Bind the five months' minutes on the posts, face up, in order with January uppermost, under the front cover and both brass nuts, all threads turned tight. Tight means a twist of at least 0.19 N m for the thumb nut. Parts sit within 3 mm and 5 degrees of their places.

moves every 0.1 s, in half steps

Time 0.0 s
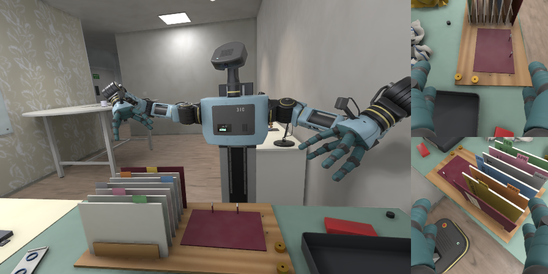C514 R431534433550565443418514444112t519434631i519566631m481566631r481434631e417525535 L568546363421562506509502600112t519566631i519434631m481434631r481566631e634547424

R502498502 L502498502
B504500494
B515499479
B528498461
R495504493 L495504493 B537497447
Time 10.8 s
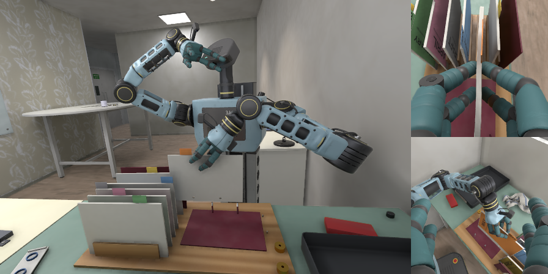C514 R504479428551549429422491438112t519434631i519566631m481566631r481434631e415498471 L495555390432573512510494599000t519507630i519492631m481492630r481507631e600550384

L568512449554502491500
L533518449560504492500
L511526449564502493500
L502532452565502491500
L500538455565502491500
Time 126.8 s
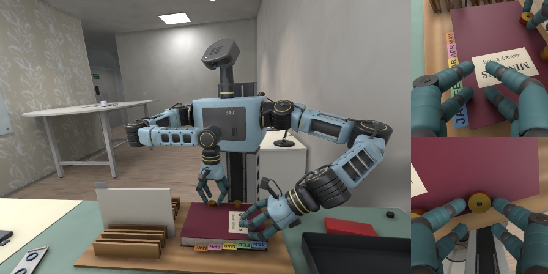C514 R503594405500600500409500541031t518476631i519523631m481523631r481476631e434539438 L525592366427562529537500593012t518514631i519486631m481485631r481515631e624545398

R473500501500338500500
R474500495500338500500 Lm500499501
R477500490500338500500 Lr500501500
R480500486500338500500
R483500483500338500500
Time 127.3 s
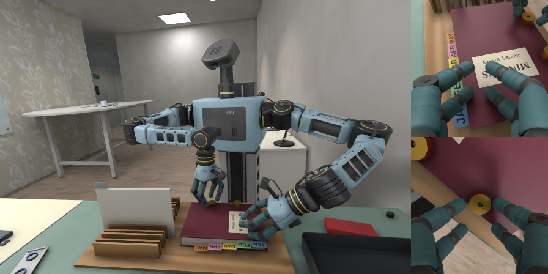C514 R499594405500600500421500439031t518476631i519523631m481523631r481476631e431537440 L525592366427562529536500593012t518514631i519486631m481485631r481515631e624545398

R487500480500338500500 Lm500499501
R492502478500338500500 L499506504500500500500
R498502477500346500500 Lm500499500r500499500
R499502484498386500500 L499504504
hold
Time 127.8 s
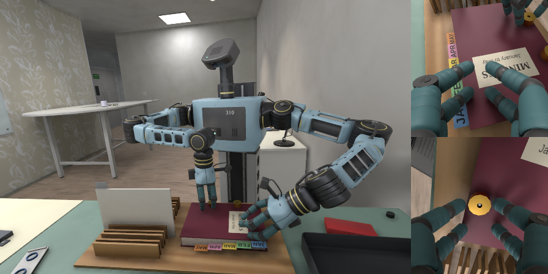C514 R497595400500600500522500402031t518476631i519523631m481523631r481476631e431535439 L525592366426561529536500593012t518514631i519486631m481485631r481515631e624545398

hold
R500500500500490500500 Lm500500501
hold
Lm500501500
Lr500499500
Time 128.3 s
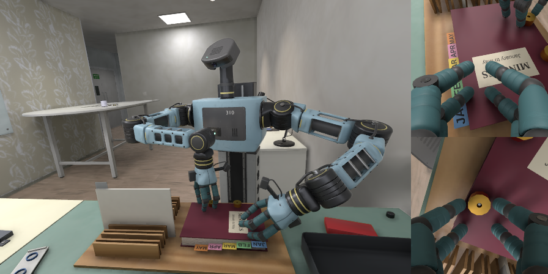C514 R497595399500600500534500406031t518476631i519523631m481523631r481476631e432535439 L525592366426561529536500593012t518514631i519486631m481485631r481515631e624545398

Rt501506500i500493500m500493500r500507500
Rt501506499i500494499m500494499r500506499
Rt500514495i500478492m500478492r500522492 Lm500501500
Rt500501500i500499500m500495500r500505500 Lr500498500
Rt500499500m500498501r500502501
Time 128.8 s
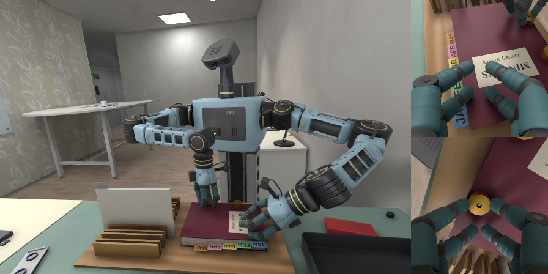C514 R497595399500600500534500406022t519481631i519519631m481510629r481490629e432535439 L525592366427561529536500593012t518514631i519486631m481485631r481515631e624545398

Rm500502503r500498503
Rt500513495i500479492m500485493r500515493 Lm500502500
Rt500525488i500463478m500468479r500532479
R499500504500508500500t500532482i500454466m500462468r500538468 Lr500498499
R498498510500548500500m500467472r500533472
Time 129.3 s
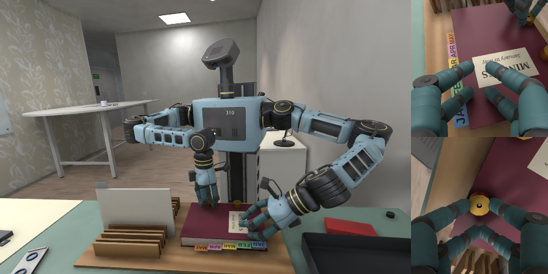C514 R497595399500600500532500405018t519483630i519517631m481504627r481495627e432535439 L525592366427561529536500593012t518514631i519486631m481485632r481514631e624545398

R497498518500594500500m500467472r500533472 Lm500502499
R500498522500632500500
R504498525500652500500
R510498526500660500500 L499506504m500502500
R514498525500662500500
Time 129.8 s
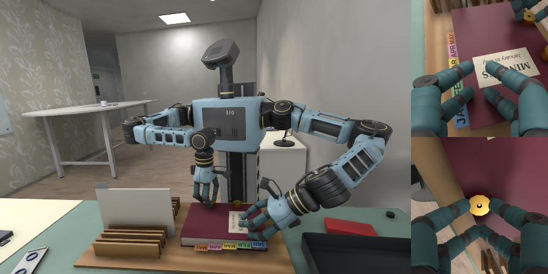C514 R498595403500600500447500415018t519483630i519517631m481504627r481495627e431536440 L525592366426561528536500593012t518514631i519486631m481486631r481513631e624545398

R519498520500664500500
R522498516500664498500
R523498510500664498500
R526498505500664498500 L499504504r500500501
R524498500500662500500
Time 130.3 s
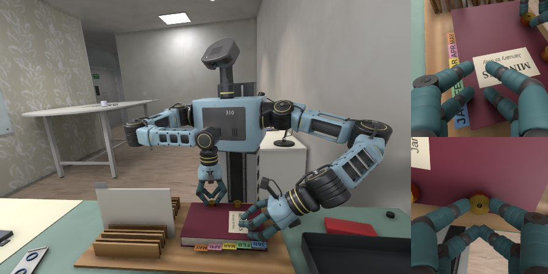C514 R502595405500600500400500508018t519483630i519517631m481504627r481495627e433539438 L525592366426562528536500593012t518514631i519486631m481486631r481513631e624545398

R523498494500662500500
R522498490498664500500
R519498485498664500500
R514498480498664500500 Lr500501500
R510498477498662500500
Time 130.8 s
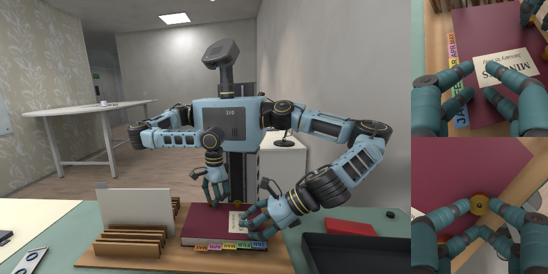C514 R506595403500600500461500592018t519483630i519517631m481504627r481495627e437541436 L525592366427562529536500593012t518514631i519486631m481486631r481513631e624545398

R504498476498664500500
R498498477498664500500 Lr500501500
R494498479500664500500
R487498480500662500500
R483498483500662500500
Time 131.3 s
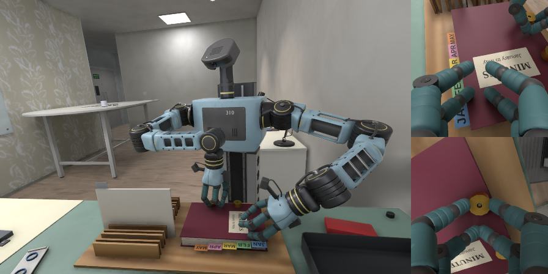C514 R505595398500600500563500577018t519483630i519517631m481504627r481495627e439543436 L525592366426562528536500593012t518514631i519486631m481486631r481514631e624545398

R480498486498654500500t500524489i500463477m500473481r500527481
R483498491498616500500t500508497i500486495m500490495r500510495
Rt500499500i500501500m500501500r500499500 Lr500501501
R496498499t500497500i500503500m500503500r500497500 Lm500501499
Rt500495500i500504500m500505500r500496500 L499506506
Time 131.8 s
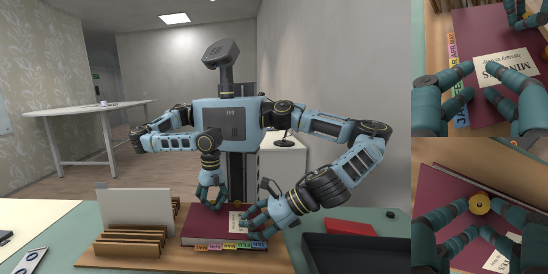C514 R503595396500600500596500527024t519480630i519520631m481507628r481492628e438545437 L525592366426562528536500593012t518514631i519486631m481486631r481513631e624545398

Rt500494501i500505500m500512502r500488502
Ri500503500m500513503r500487503 Lr500502501
Rt500500501m500511503r500489503
R500498502500492500500m500507502r500493502 Lr500503501
R505498505500452500500t500501500m500504501 Lm500500501r500504501
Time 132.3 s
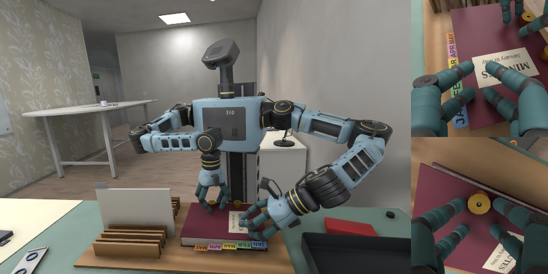C514 R503595396500600500596500529031t519477631i519524631m481521631r481479631e438545437 L525592366427562529536500593012t518514631i519486631m481487630r481512631e624545398

R512496510500406500500m500503500r500497500 Lm500499501
R516496515500368500500 L500504502
R517496519500350500500
R514496523500342500500 Lm500498501r500504502
R510498524500340500500 L499504504
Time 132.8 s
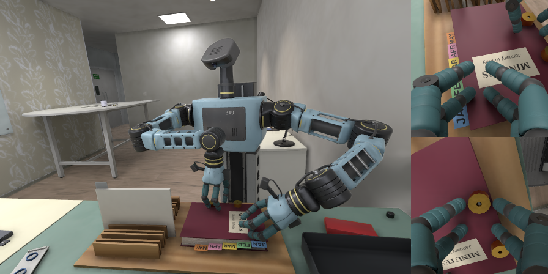C514 R506594399500600500539500592031t519476631i519524631m481523631r481476631e439543436 L525592366426561529536500593012t518514631i519486631m481487631r481513631e624545398

R503498527500340502500 Lr500505502
R497500526500340500500 Lm500497501
R492500525500338500500
R488500524500338500500
R484500522500338500500 Lr500506502
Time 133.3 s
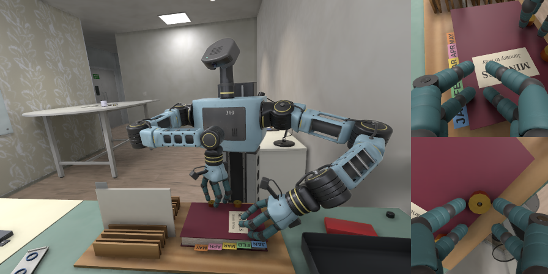C514 R505594404500600500438500578031t519476631i519524631m481524631r481476631e436540436 L525592366427561529536500593012t518514631i519486631m481487631r481513631e624545398

R478498519500338500500 Lm500496502
R478498512500338500500
R474500508500338500500
R475500502500338500500 Lr500507502
R474500497500338500500 Lm500495501
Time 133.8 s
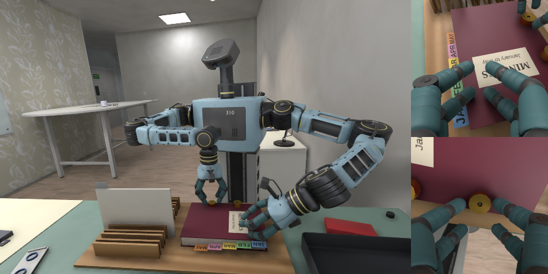C514 R501594405500600500400500492031t519476631i519524631m481524631r481476631e432538439 L526592366426561529536500593012t518514631i519486631m481487631r481513631e624545398

R475500492500338500500
R478500488500338500500
R483500483500338500500
R487500480500338500500
R492502476500338500500 Lm500495502r500507502
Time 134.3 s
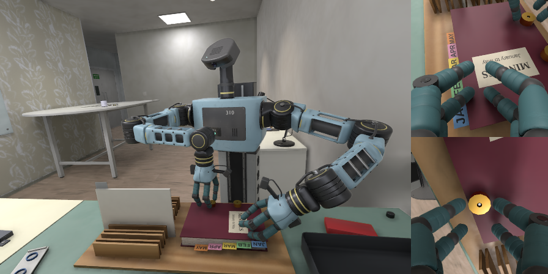C514 R497594402500600500470500405031t519476631i519524631m481524631r481476631e431536440 L525592366427562529536500593012t518514631i519486631m481486631r481513631e624545398

R496502477500346500500
R499502484498386500500
Lr500507502
hold
R500500500500490500500
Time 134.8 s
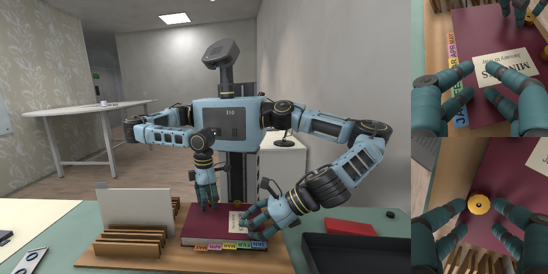C514 R497595399500600500528500404031t519476631i519524631m481524631r481476631e431535439 L526592366427562529536500593012t518514631i519486631m481486631r481514631e624545398

hold
hold
hold
Rt500506500i500494500m500494500r500506500
Rt500512500i500488500m500488500r500512500
Rt500511500
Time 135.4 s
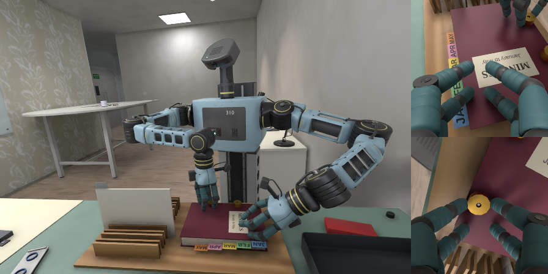C514 R497595399500600500530500405022t519481631i519519631m481519631r481481631e432535439 L526592366427562529536500593012t518514631i519486631m481486631r481514631e624545398

Rt500506497i500490496m500491496r500509496
Rt500518490i500472484m500477486r500523486
Rt500528483i500459470m500466474r500534474
R499500504500508500500t500530482i500458468m500470476r500530476 Lm500495501
R498498510500548500500t500532482i500456467m500470477r500530477
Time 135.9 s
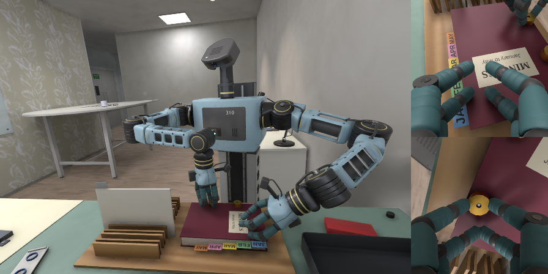C514 R497595399500600500529500404018t519483630i519517630m481505625r481495625e432535439 L526592366427562529536500593012t518514631i519486631m481486631r481515631e624545398

R497498518500594500500
R500498522500632500500
R504498525500650500500
R510498524500658500500 Lm500496501
R514498523500660500500
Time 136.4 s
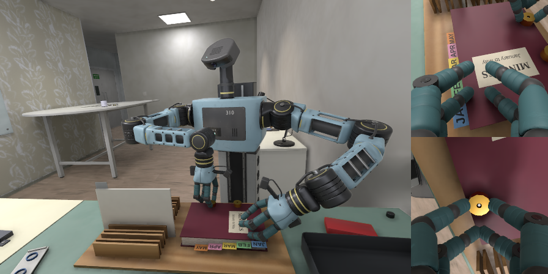C514 R497595403500600500453500412018t519483630i519517631m481505626r481495626e431536440 L526592366427562529536500593012t518514631i519486631m481485631r481515631e624545398

R519498520500662500500 Lm500497501
R522498516500662498500 Lr500505501
R523498510498662498500
R526498505498662498500
R525498498500662500500
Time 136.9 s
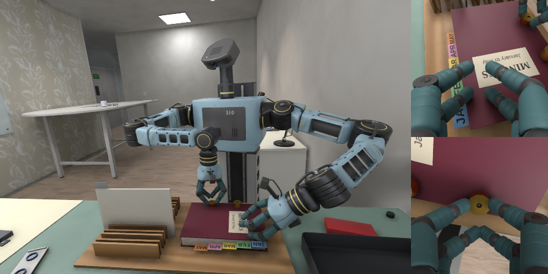C514 R501595405500600500400500499018t519483630i519517631m481505626r481495626e433539439 L525592366427562529536500593012t518514631i519486631m481485631r481515631e624545398

R523498494500662500500
R520498487500662500500
R519498485498662500500 Lm500498502r500504502
R514496480498662500500
R510496477498662500500
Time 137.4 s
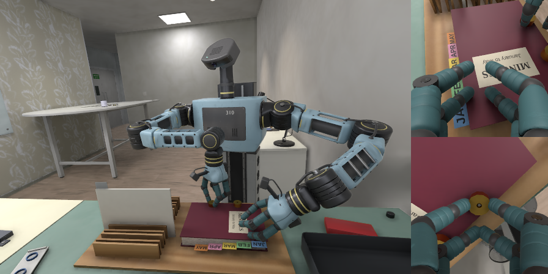C514 R505595404500600500443500582018t519483630i519517631m481505626r481495626e437541436 L525592366427562528536500593012t518514631i519486631m481485631r481515631e624545398

R504496476498662500500 Lm500498501
R498498477498662500500 Lr500503501
R492498478498662500500
R487496480500662500500 L497504504
R483496483500660500500
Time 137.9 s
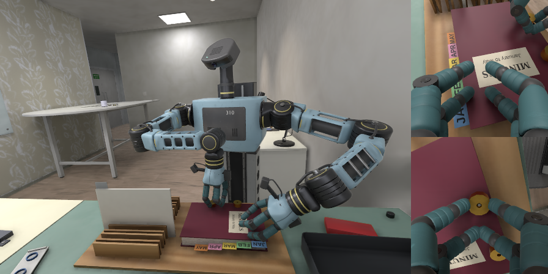C514 R505595398500600500555500583018t519483630i519517631m481505626r481495626e439543436 L526592366426562528536500593012t518514631i519486631m481486632r481515632e624545398

R480496486500652500500t500524488i500463477m500476483r500524483 Lm500498500
R485496491500614500500t500509497i500486495m500491496r500509496 Lr500502501
R490498496t500499500i500501500m500501500r500499500
R496498499t500497500i500503500m500503500r500497500
Rt500496500i500504500m500504500r500496500
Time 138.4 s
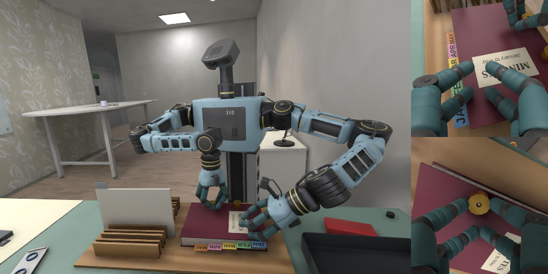C514 R503595396500600500596500528023t519480630i519519631m481507627r481493626e438545437 L525592366427562529536500593012t518514631i519486631m481485631r481515631e624545398

hold
Lm500499500r500502500
Rt500500501i500502499m500508502r500492502
R500500502500492500500i500502500m500511504r500489504
R505498505498454500500t500499500m500511504r500489504 L499504504
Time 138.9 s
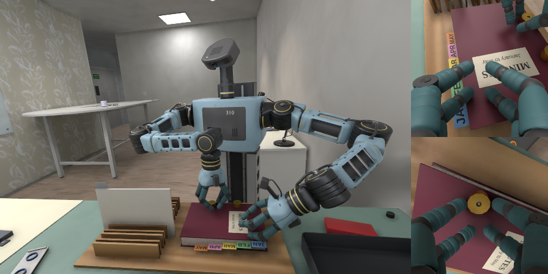C514 R503595396500600500596500528029t519478631i519523631m481515628r481485628e438545436 L525592366427562529536500593012t518514631i519486631m481485631r481515631e624545398

R512496510498406500500t500499500m500508503r500492503 Lm500499501r500501501
R516496515500368500500
R517496519500350500500 Lm500500501
R514498523500344500500m500502500r500498500
R510498524500340500500
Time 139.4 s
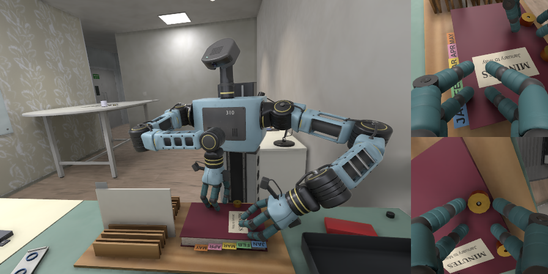C514 R506594399500600500549500587031t519477631i519523631m481523631r481477631e439543436 L525592366426561529536500593012t518514631i519486631m481485631r481515631e624545398

R503498527500340500500 Lr500501500
R497498526500338500500
R492500525500340500500
R488500524500338500500 Lr500500501
R484500522500338500500
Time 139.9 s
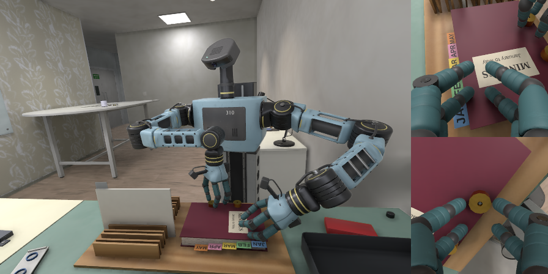C514 R506594403500600500447500585031t519477631i519523631m481524631r481476631e437540436 L525592366426561528536500593012t518514631i519486631m481486631r481515631e624545398

R478498519500338500500
R477498514500340500500 Lm500501500
R474500508500340500500 L497506504r500500499
R473500501500340500500 Lm500501499
R474500497500338500500
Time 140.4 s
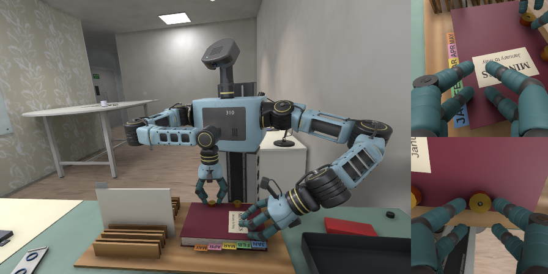C514 R501594405500600500400500493031t519477631i519523631m481524631r481476631e432538439 L525592366426562528536500593012t518514631i519486631m481485631r481515631e624545398

R475500492500338500500 L499504504r500499500
R480500488500338500500 Lm500501500
R483500483500340500500
R487500480500340500500 L500506502m500502500
R492502478500338500500
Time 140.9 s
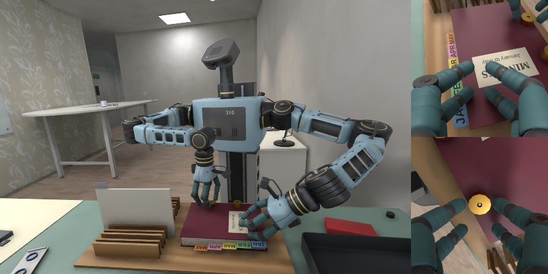C514 R497594403500600500458500409031t519477631i519523631m481524631r481476631e431536440 L525592366427561529536500593012t518514631i519486631m481485631r481514631e624545398

R496502477500346500500
R499502484500386500500
R500502490500432500500 Lr500499500
Lm500502500
L497504504
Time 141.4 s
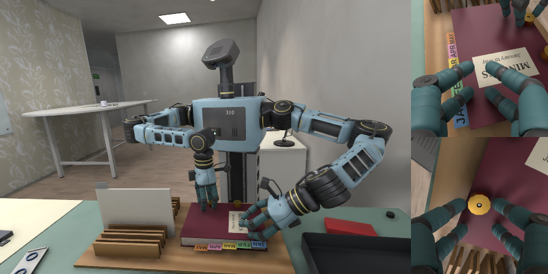C514 R497595400500600500527500404031t519477631i519523631m481524631r481476631e432535439 L525592366426561529536500593012t518514631i519486631m481485631r481515631e624545398

Lr500498500
Lm500502500
hold
Rt500506500i500494500m500494500r500505500
Rt500512500i500488500m500488500r500511500 Lm500503499
Rr500511500
